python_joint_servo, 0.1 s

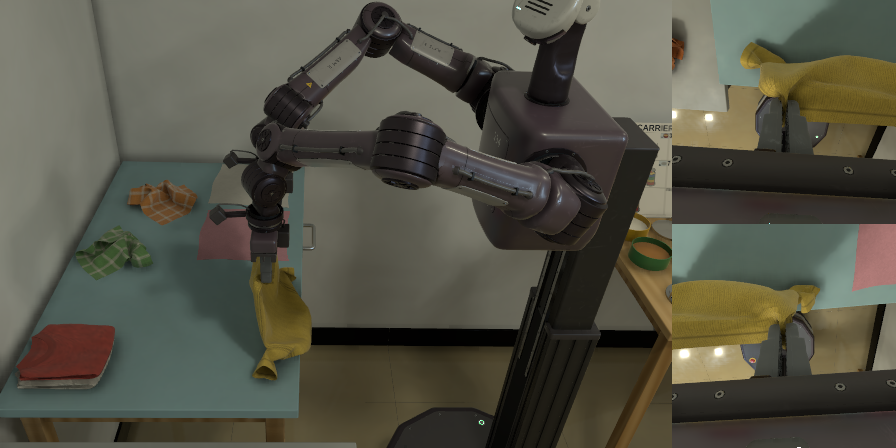R joints 116 13 -128 79 -64 31 -25, 566 -94 1093, 0 0 -100, 0 -100 0, 4. L joints 116 13 -128 78 -64 31 -26, 567 98 1092, 0 1 -100, -1 -100 -1, 3. Torso joints 848. Base. Camera 489 1036 1868, -5 -82 -57, -100 3 4
right.servo_j([2.025, 0.220, -2.228, 1.375, -1.109, 0.534, -0.437])
right.gripper.move(0.004)
left.servo_j([2.023, 0.218, -2.234, 1.368, -1.112, 0.534, -0.451])
left.gripper.move(0.003)
torso.move(0.848)
base.move(0.000, 0.000, 0.000)

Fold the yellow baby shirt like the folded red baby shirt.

right.servo_j([1.967, 0.192, -2.225, 1.286, -1.114, 0.523, -0.482])
right.gripper.move(0.006)
left.servo_j([1.980, 0.183, -2.257, 1.288, -1.091, 0.540, -0.479])
left.gripper.move(0.000)
torso.move(0.847)
